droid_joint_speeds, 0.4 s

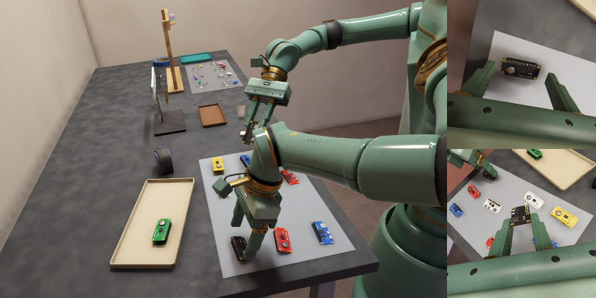R joints 93 3 -85 86 -111 50 -16, 494 214 137, 8 77 -63, 100 -10 1, 29. L joints 51 96 -56 123 88 -79 100, 412 490 37, 25 21 -95, 66 -75 1, 79. Torso joints 228. Camera 197 895 537, 43 -73 -53, -89 -45 -9

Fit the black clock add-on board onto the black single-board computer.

[0.00, 0.00, 0.00, 0.00, 0.00, 0.00, 0.00, 0.83, -0.05, -0.09, -0.05, -0.13, -0.12, 0.09, -0.04, 0.28, 0.000]
